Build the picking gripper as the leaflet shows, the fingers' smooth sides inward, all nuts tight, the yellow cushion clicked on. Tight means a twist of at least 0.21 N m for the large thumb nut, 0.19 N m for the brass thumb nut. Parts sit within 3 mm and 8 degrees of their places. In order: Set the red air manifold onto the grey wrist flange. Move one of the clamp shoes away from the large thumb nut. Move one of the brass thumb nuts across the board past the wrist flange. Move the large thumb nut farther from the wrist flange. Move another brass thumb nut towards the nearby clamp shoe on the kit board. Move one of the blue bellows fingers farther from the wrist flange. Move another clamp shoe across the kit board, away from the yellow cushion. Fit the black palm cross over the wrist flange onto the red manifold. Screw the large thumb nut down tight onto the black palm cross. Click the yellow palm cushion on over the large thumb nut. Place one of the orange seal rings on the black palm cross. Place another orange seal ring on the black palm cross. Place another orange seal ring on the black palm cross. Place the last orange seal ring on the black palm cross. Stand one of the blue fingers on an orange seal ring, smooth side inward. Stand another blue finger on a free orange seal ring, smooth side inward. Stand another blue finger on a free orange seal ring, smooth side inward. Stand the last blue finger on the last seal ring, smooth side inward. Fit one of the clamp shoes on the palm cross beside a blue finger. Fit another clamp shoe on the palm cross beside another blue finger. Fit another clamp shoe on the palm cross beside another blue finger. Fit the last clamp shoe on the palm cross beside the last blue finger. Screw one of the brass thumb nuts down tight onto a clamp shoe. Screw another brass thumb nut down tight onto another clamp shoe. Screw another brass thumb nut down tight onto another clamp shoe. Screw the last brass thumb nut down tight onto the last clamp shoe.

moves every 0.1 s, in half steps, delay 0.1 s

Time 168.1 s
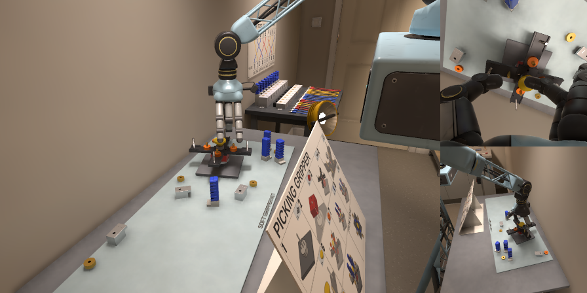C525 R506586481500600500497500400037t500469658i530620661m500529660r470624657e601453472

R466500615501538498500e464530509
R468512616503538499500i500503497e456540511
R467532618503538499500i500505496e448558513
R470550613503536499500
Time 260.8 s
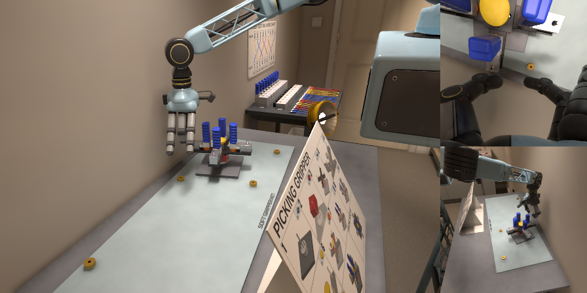C525 R470589461501600500495500400035t500469657i530623658m500528660r470621660e575474475

R471546436500478500500e452532495
R478558452500484500500
R488564474r500503497e473542495
R496568491e486550496
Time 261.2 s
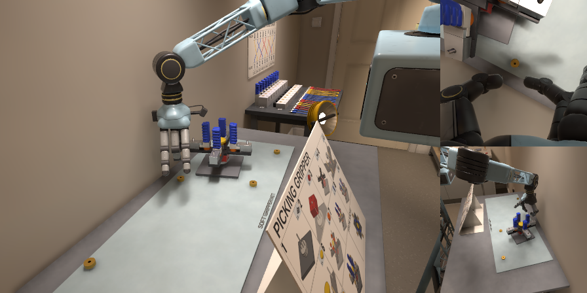C525 R464599449501600500509500400035t500469657i530624657m500528660r470622660e565479474

R500562500e497542498
R500550500e497530498
R501530498r500503497e498516499
Re498508499
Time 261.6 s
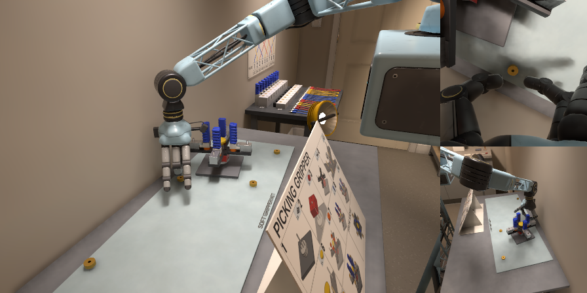C525 R464611448501600500509500400035t500469657i530624657m500528660r470621660e563488474

hold
Rr500503497
R499504502
R499520502500498500500r500503497
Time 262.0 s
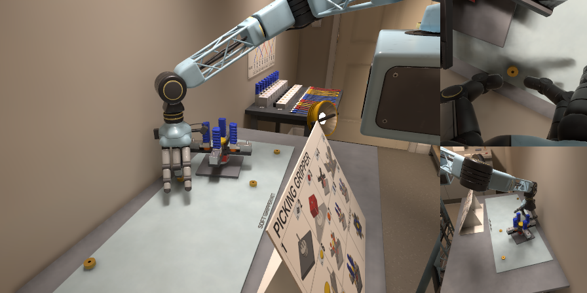C525 R464611448500600500509500400035t500469657i530624657m500528660r470619662e563489474

R501538503r500503497
R499548502r500506494e493530496
R499546502501500503500e498532496
R500530500r500507494e499522497
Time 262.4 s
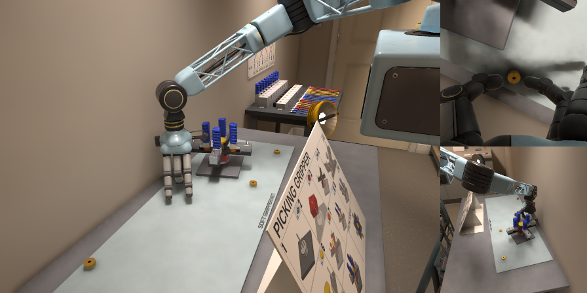C525 R464619449501600500510500400035t500469657i530624657m500528660r470618663e561492473

Re503510499
Rt500501501m500499501
Rt500505501m500496501
hold
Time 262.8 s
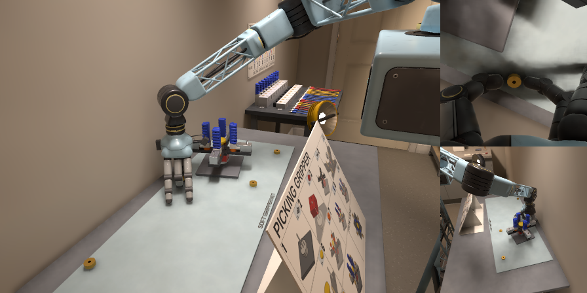C525 R464621449499600500510500400034t500470657i530624657m500527659r470624658e562495473

Rm500496500
Rt500503500m500496500
Rm500496500
Rt500503500m500496501
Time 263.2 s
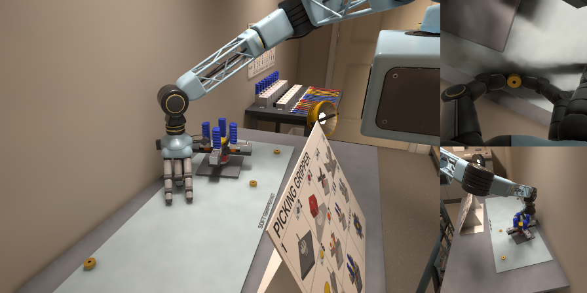C525 R464621449499600500510501400024t500474658i530624657m500522659r470624658e562495473

Rm500496501
Rt500500501m500501501
Rt500500499i500499501m500498499r500499500
R501502498t500501499i500493506m500496498r500496504
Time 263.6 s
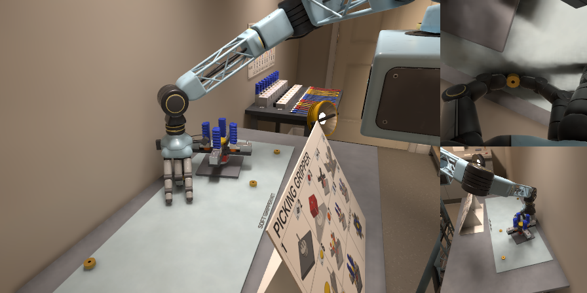C525 R464621449499600500510500400021t500476658i530624657m500520660r470624658e562495473

R501486498r500493506
R500468500t500503500i500492506m500496499r500493506
R500448500t500503499i500492506r500493505e509466505
R500438500i500492506m500496499r500494504e509460505
